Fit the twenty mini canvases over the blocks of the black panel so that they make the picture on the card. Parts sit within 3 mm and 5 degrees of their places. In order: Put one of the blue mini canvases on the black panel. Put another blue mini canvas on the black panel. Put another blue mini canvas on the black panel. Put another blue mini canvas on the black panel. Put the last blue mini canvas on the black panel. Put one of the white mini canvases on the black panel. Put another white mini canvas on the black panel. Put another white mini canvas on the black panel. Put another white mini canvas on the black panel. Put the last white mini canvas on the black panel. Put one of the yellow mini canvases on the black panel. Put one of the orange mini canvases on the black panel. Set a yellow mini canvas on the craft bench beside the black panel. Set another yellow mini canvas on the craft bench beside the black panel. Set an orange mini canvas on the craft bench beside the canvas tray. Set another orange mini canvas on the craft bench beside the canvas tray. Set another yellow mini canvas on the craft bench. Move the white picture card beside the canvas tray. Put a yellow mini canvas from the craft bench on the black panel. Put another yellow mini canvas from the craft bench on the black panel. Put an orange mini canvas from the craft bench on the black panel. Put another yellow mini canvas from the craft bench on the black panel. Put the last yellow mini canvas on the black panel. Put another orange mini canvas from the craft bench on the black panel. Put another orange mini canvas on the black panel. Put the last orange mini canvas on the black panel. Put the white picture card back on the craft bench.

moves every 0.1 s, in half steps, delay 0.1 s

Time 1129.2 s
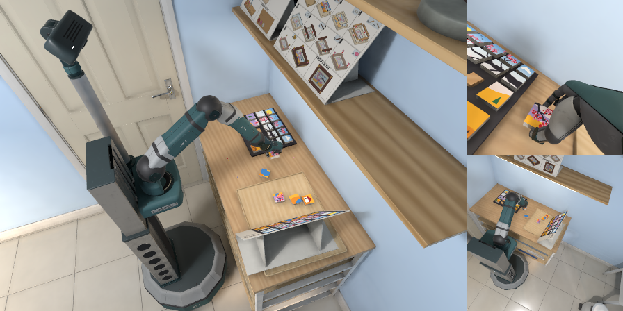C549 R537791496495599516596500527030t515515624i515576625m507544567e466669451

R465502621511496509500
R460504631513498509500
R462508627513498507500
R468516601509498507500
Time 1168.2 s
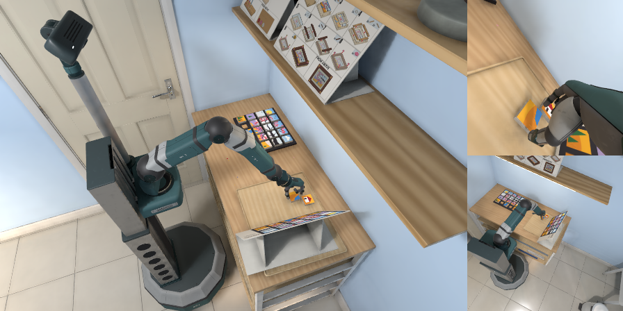C549 R558795430506598482595500532037t515511624i515582625m507544574e476672423

hold
hold
hold
R500512502
R500524502502502500500
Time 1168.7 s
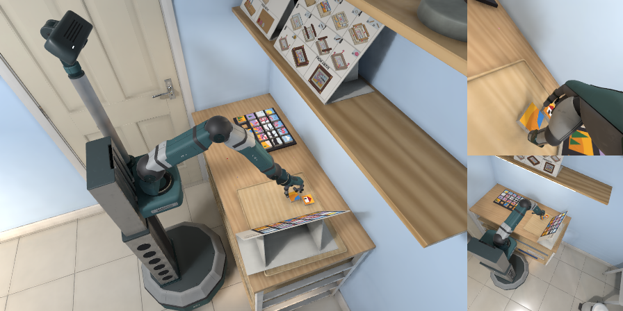C549 R558795432506598482595500532037t515511624i515583625m507544574e476672423

R500530502
R500526500
R500516500
hold
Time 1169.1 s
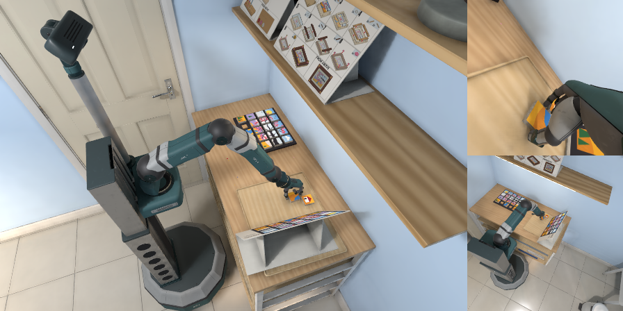C549 R558800432506598483595500531037t515511624i515583625m507544574e478675424

hold
R500500500
Rt500507500i500495500
hold
Ri500495500
Rt500504500i500495500
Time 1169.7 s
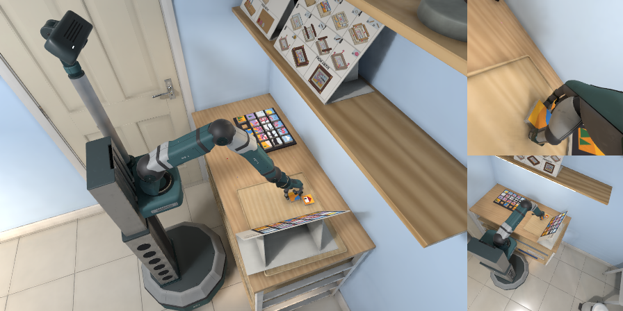C549 R558801432506598483595500531031t515515624i515579625m507544574e478676424

Rt500501500i500497500
Rt500504500i500495500m500500497
R500496500
R500480500t501506500m500500497
R500462502i501495499m500500497
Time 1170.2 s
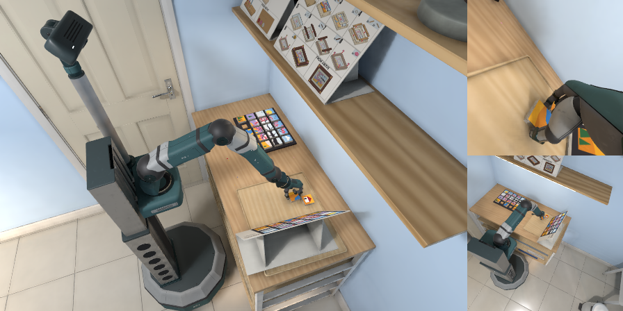C549 R558800432506598483595500531030t515516624i515577625m507544572e478676424

R495450506t501506499m500500497
R487450513500498500500t500506499i500494499m500500497
R465466535500492502500m500500497
R442488561500488502500
